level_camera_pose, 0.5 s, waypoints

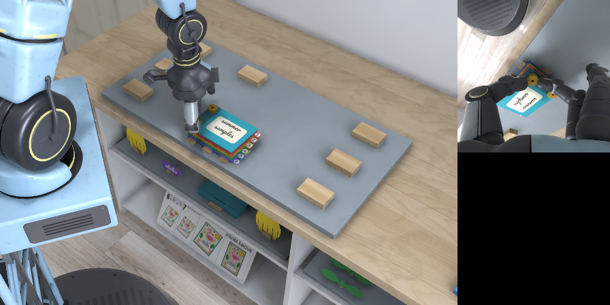R -82 904 971, 6 100 3, 3 -4 100, 16, tips 0 -23 157, 30 106 171, 0 16 161, -30 106 171. Camera 973, 0 72 69, 100 0 0
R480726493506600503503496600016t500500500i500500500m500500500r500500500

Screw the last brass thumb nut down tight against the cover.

R480726492508600502593492535001t500502499m500495498
